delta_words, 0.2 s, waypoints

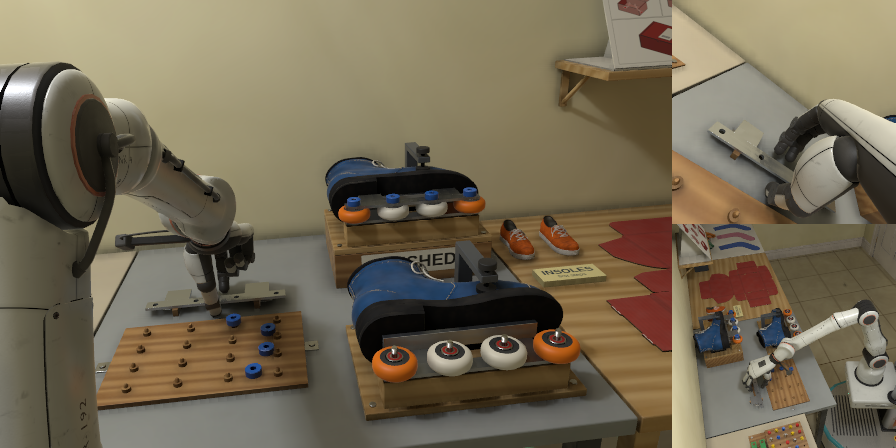R -240 488 883, -1 99 16, -12 -16 98, 44, tips 21 34 177, 33 99 178, 9 99 177, -14 57 94, -31 56 85. Base. Camera 516, -2 38 93, 100 5 0

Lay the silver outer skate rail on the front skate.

R right 0 close 10t500506500i500495500m500496501r500500500l500500501
